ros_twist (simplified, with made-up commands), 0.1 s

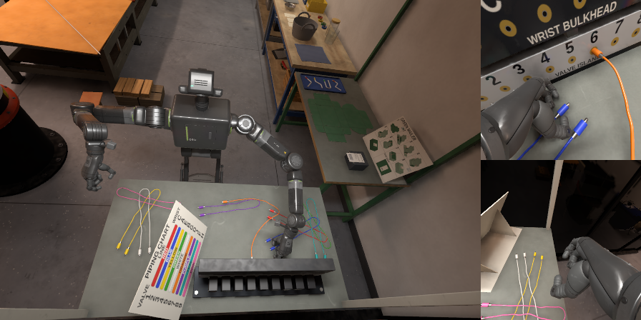R 369 -366 1169, 17 31 -94, 87 -50 -1, 25, tips 16 19 106, 16 74 108, 6 44 74, -10 40 66, -21 39 60. L 562 416 852, -1 -35 -94, -100 2 0, 27, tips 17 -18 106, 16 -76 108, 6 -43 74, -10 -40 66, -21 -39 60. Base. Camera 819 49 2057, -56 14 -81, 3 99 15

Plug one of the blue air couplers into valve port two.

right_twist: {linear: {x: 0.000, y: 0.000, z: 0.000}, angular: {x: 0.00, y: 0.00, z: 0.00}}
right_gripper: {position: 0.025}
right_thumb: {thumb_x: 0.000, thumb_y: 0.000, thumb_z: 0.000}
right_index: {index_x: 0.000, index_y: 0.000, index_z: 0.000}
right_middle: {middle_x: 0.000, middle_y: 0.000, middle_z: 0.000}
right_ring: {ring_x: 0.000, ring_y: 0.000, ring_z: 0.000}
right_little: {little_x: 0.000, little_y: 0.000, little_z: 0.000}
left_twist: {linear: {x: 0.003, y: 0.001, z: -0.010}, angular: {x: 0.00, y: 0.00, z: 0.00}}
left_gripper: {position: 0.027}
left_thumb: {thumb_x: 0.000, thumb_y: 0.000, thumb_z: 0.000}
left_index: {index_x: 0.000, index_y: 0.000, index_z: 0.000}
left_middle: {middle_x: 0.000, middle_y: 0.000, middle_z: 0.000}
left_ring: {ring_x: 0.000, ring_y: 0.000, ring_z: 0.000}
left_little: {little_x: 0.000, little_y: 0.000, little_z: 0.000}
cmd_vel: {linear: {x: 0.000, y: 0.000}, angular: {z: 0.00}}
